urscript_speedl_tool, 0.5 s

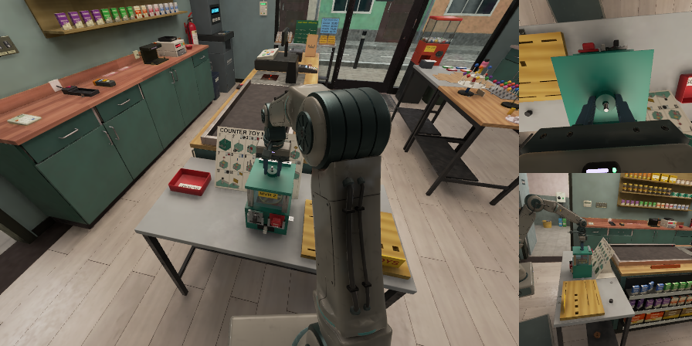R 47 499 573, 0 100 3, -98 -1 21, 35. Base. Head -1 41. Camera 734, 0 66 75, 100 0 0

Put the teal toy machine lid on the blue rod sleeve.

speedl(in_tool([0.004, 0.014, 0.001, 0.00, 0.00, 0.00]), a=5)
rq_move(196)
set_base([0.000, 0.000, -0.005])
set_head([0.00, 0.00])
